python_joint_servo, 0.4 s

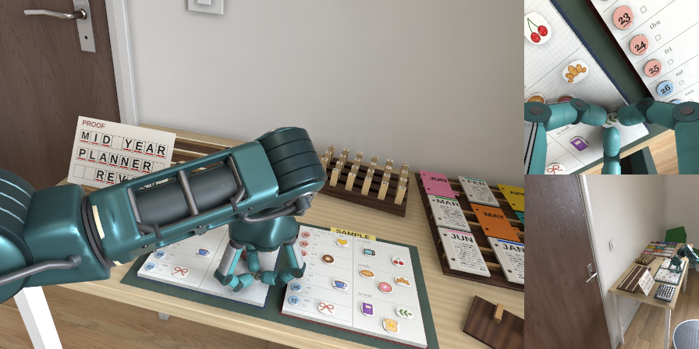R joints 59 2 101 39 -95 106, 307 -239 8, 0 0 -100, -93 -38 0, 16, tips 0 -15 136, 14 8 136, -15 8 136. Torso joints 676. Base. Camera -62 -282 410, 85 11 -51, 18 -98 8
arm.servo_j([1.024, 0.039, 1.769, 0.688, -1.652, 1.847])
arm.gripper.move(0.016)
arm.move_thumb(0.000, -0.015, 0.136)
arm.move_index(0.014, 0.008, 0.136)
arm.move_middle(-0.015, 0.008, 0.136)
torso.move(0.676)
base.move(0.000, 0.000, 0.000)

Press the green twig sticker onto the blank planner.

arm.servo_j([1.023, 0.037, 1.769, 0.686, -1.644, 1.852])
arm.gripper.move(0.022)
arm.move_thumb(0.000, -0.018, 0.136)
arm.move_index(0.017, 0.010, 0.136)
arm.move_middle(-0.018, 0.011, 0.136)
